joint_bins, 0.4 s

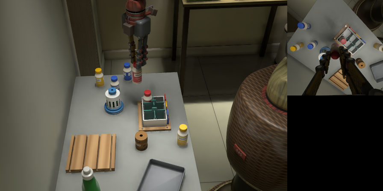R joints 46 8 31 95 0 46 -67, 403 -389 230, 1 -1 -100, -36 93 -1, 25. Torso joints 282. Base. Camera 797 497 914, -32 -68 -66, -90 44 -2

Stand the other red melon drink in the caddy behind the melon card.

133 104 141 161 128 106 123 38 128 128 128 128
